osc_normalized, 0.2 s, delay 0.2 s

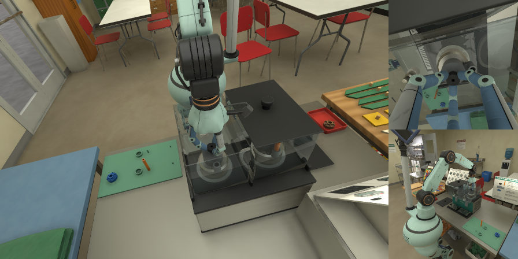R 538 -74 1012, 0 0 -100, 72 -69 1, 21, tips 0 -19 146, 16 9 147, -16 9 146. Base. Camera 868 -132 1418, -71 5 -70, 21 97 -15

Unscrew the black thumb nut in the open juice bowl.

[0.005, -0.003, 0.000, -0.013, 0.005, 0.714, 0.91, 0.000, 0.000, 0.000, 0.000, 0.000, 0.000, 0.000, 0.000, 0.000, 0.000, 0.000, 0.000]
